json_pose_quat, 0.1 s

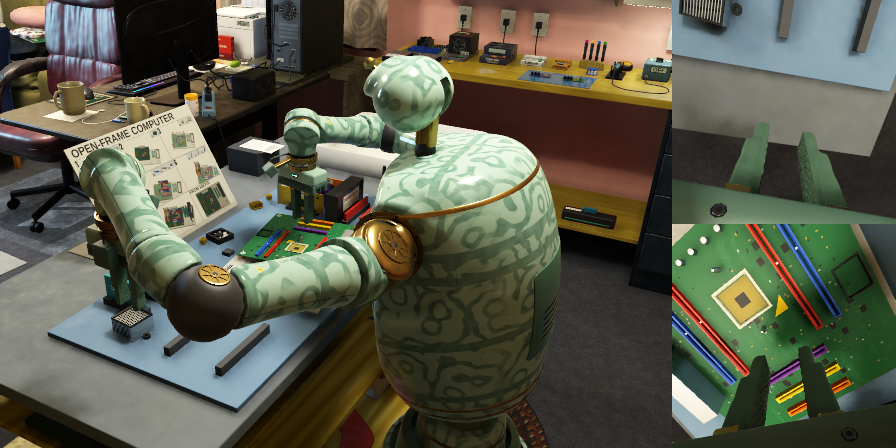R 458 -152 909, 0 0 -100, 98 -22 0, 26. L 437 417 1001, -1 0 -100, -100 6 1, 26. Base. Camera -284 1092 1595, 42 -80 -44, -88 -47 2
{"right": {"position": [0.458, -0.152, 0.909], "rotation": [0.003, -0.781, -0.625, 0.000], "gripper": 0.026}, "left": {"position": [0.437, 0.417, 1.001], "rotation": [0.004, 0.686, -0.728, 0.000], "gripper": 0.026}, "base": [0.000, 0.000, 0.000]}

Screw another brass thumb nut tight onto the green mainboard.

{"right": {"position": [0.458, -0.152, 0.910]}, "left": {"position": [0.437, 0.417, 1.002]}, "base": [0.008, 0.006, 0.001]}
